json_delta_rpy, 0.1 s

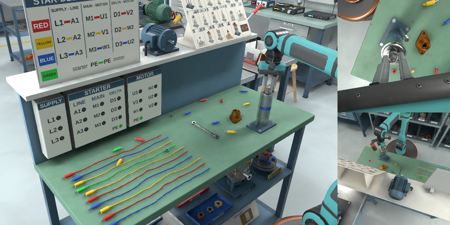R 498 -77 202, 0 0 -100, 68 73 0, 20. Base. Camera -304 1097 811, 70 -53 -48, -60 -80 2

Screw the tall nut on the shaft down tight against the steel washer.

{"arm": {"position": {"x": -0.4, "y": -0.8, "z": -0.1}, "rotation": {"roll": -0.1, "pitch": 0.1, "yaw": 11.7}}}
